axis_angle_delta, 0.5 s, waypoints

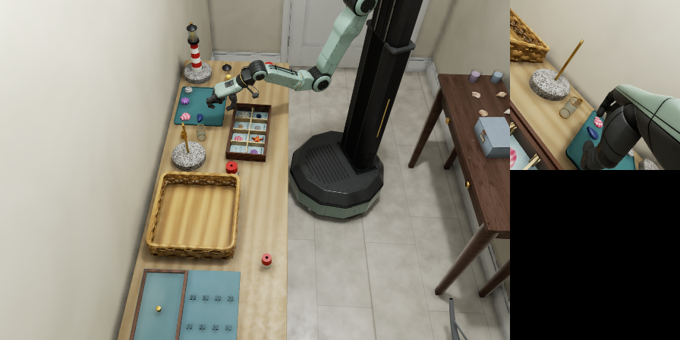R 716 0 122, 25 -10 -96, 95 -15 26, 34, tips 21 18 138, 21 91 134, 8 52 89, -13 48 80. Base. Camera 1041 1440 1522, -20 -59 -79, -94 33 0

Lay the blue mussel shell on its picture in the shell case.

position: 8.1 -8.0 -5.2; rotation: 0.40 0.71 -0.58 17.4; gripper: 2.4; thumb: 0.1 0.7 -0.9; index: 0.1 -0.6 -0.3; middle: 0.0 0.0 0.0; ring: 0.0 0.0 0.0
base: 0.0 0.0 0.0
